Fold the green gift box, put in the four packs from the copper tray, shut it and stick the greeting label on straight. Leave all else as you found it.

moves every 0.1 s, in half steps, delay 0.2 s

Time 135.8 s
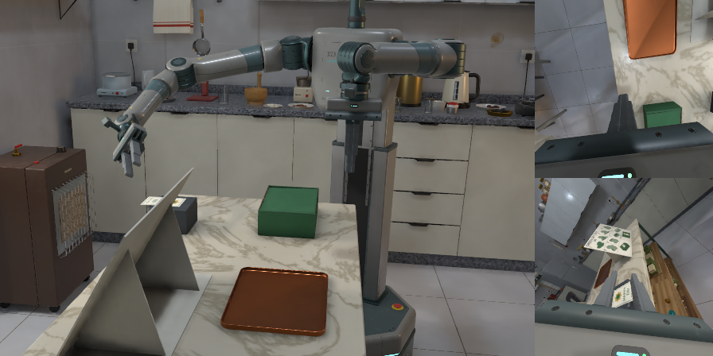C517 R406617639529529409443582508032e422559770 L555597574500600500400500509000e622532629

hold
hold
hold
hold
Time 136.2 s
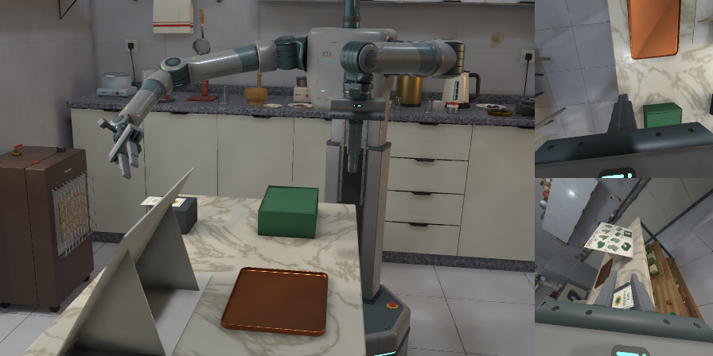C517 R407616638529529409443582507032e420559768 L557597574500600500400500508000e622532630

hold
hold
hold
hold
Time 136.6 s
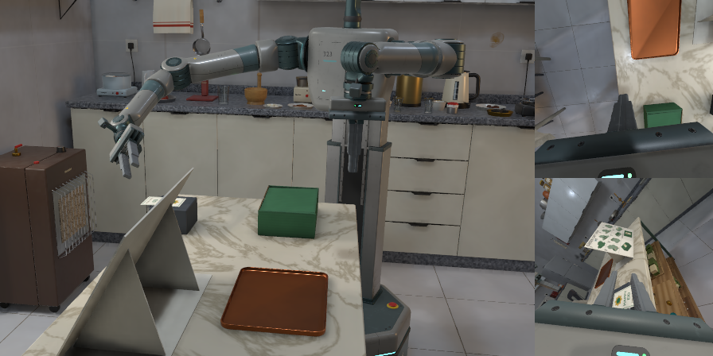C517 R406617638529529409443582507032e420559768 L556597574500600500400500508000e622532630

R512496487 L480520530
R520502473 L455540561
R519518467 L435560584
R515536473 L429564589
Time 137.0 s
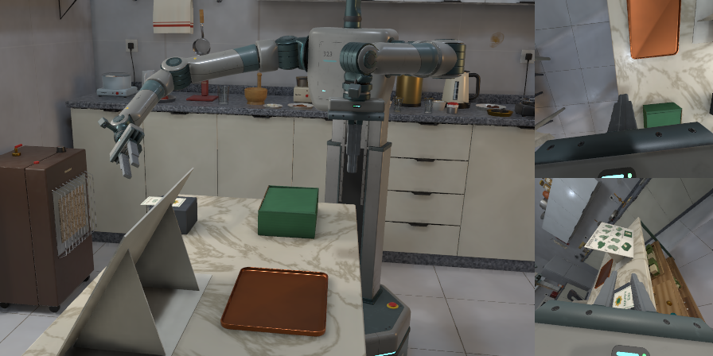C517 R407617636530529409443582507032e421559767 L553600578500600500400500508000e622533630

R512548484500498500500 L431564591
R512552491 L431562591
R515554496 L432562592
R517554497 L429562592
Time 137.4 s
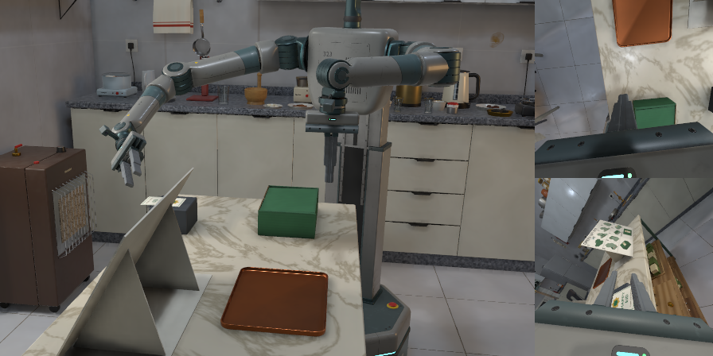C517 R409624632530529409443582507032e423564761 L541611593500600500400500508000e618539630

R518556499 L431564591
R517552500 L434560586
R516536499 L455542561
L477520535
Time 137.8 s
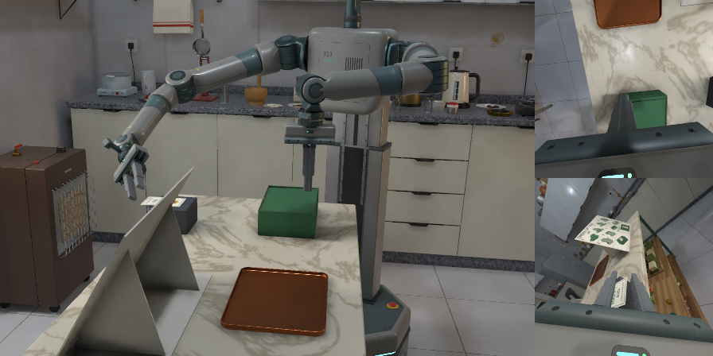C517 R412635631531529409443582507032e426571758 L527623609500600500400500508000e611544631

hold
L502500504
hold
hold
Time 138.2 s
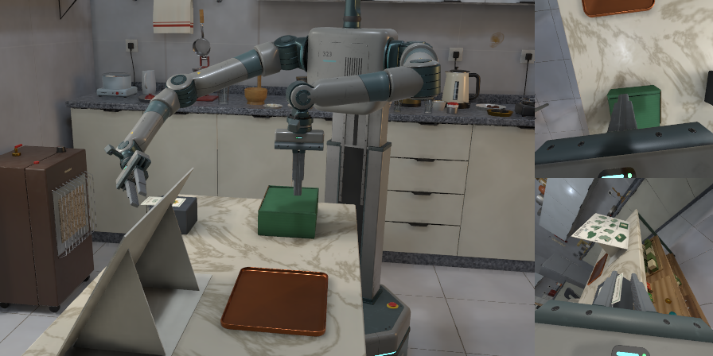C517 R412636631530529409443582507032e427573758 L525624612500600500400500508000e608546632

hold
hold
R503496502
hold
R502496504
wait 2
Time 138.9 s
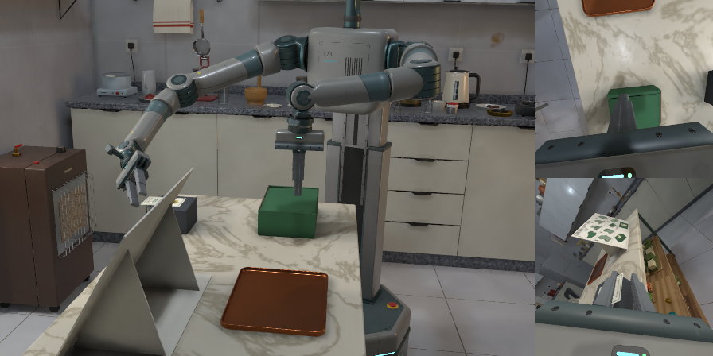C517 R412636632530529409443582507032e427573758 L525624612500600500400500508000e608546632

hold
R516498499
R530498497500500500497
R540498497
R540496497
R526496499
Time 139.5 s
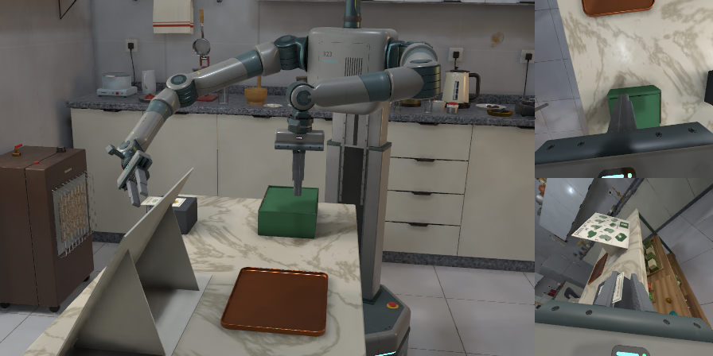C517 R415637631530529409443582507029e426573759 L525624612500600500400500508000e608546632

R510496500500500500496
R500490503
R499480502500500500487
R504472501
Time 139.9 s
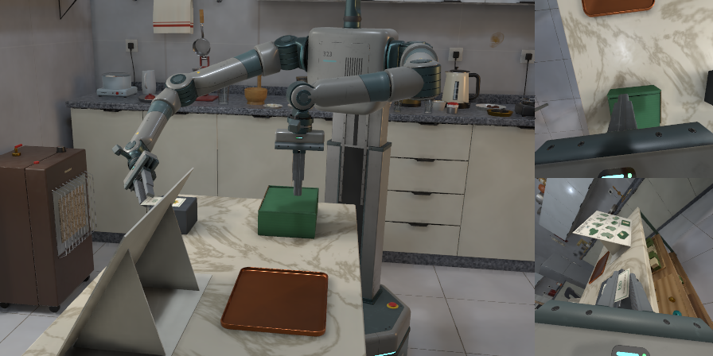C517 R418637631530529409443582507025e426573760 L525624612500600500400500508000e608546632

R509472502
R509480502
hold
R504494501
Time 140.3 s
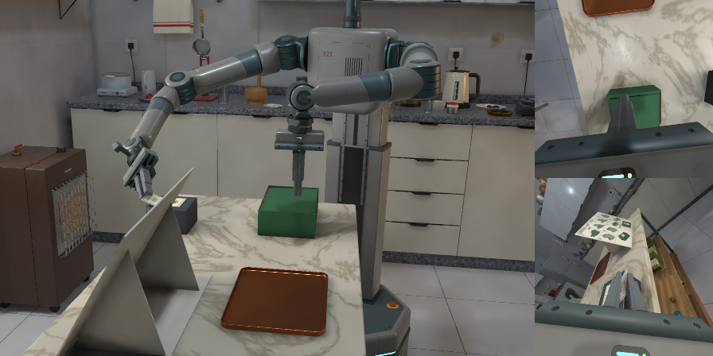C517 R418633631530529409443582507012e425570762 L525624612500600500400500508000e608546632

R504496501500500500488
hold
hold
hold
